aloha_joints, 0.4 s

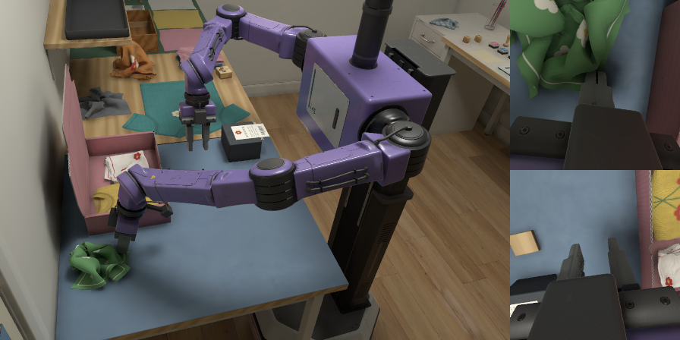R joints 93 57 86 121 -61 -87 0, 435 -133 157, 6 25 -97, 100 -2 5, 33. L joints 84 5 69 45 -73 -71 53, 676 66 17, 28 3 -96, -20 -97 -9, 1. Torso joints 730. Base. Camera 631 825 896, -28 -71 -64, -95 31 7
[1.458, 0.080, 1.212, 0.791, -1.282, -1.233, 0.920, 0.01, 1.621, 0.994, 1.495, 2.119, -1.062, -1.518, -0.001, 0.36, 0.730, 0.000, 0.000, 0.000]

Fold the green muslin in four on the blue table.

[1.474, 0.109, 1.215, 0.835, -1.273, -1.234, 0.917, 0.00, 1.622, 0.994, 1.495, 2.120, -1.061, -1.519, 0.001, 0.36, 0.730, 0.000, 0.000, 0.000]
